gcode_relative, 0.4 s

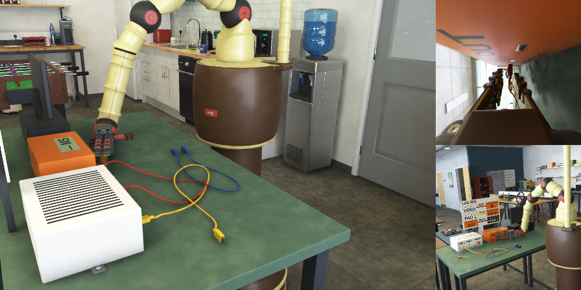R 731 -11 53, 66 75 -4, -1 -4 -100, 27. Base. Camera 1374 848 457, -77 -54 -33, -57 82 1

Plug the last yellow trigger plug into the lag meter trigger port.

G91 G1 X-19.6 Y25.3 Z40.4 A-0.1 B6.8 C7.2 S27.1
